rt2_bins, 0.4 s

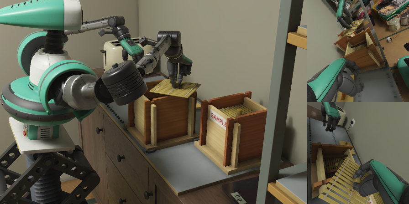R 446 -183 283, 0 0 -100, 76 65 0, 9, tips 15 34 124, 23 56 125, 6 60 125, -10 43 56, -22 42 51. L 414 152 228, -1 0 -100, -37 93 0, 27, tips 15 -26 125, 24 -67 126, 6 -68 126, -10 -40 66, -21 -39 59. Base. Camera -234 -1419 842, 39 82 -41, 90 -43 0

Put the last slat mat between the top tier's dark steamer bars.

0 130 166 123 127 128 73 255 128 128 128 128 128 128 128 128 128 128 128 128 128 128 128 128 128 128 128 128 128 183 128 128 128 128 128 128 128 128 128 128 128 128 128 128 128 128 128 128
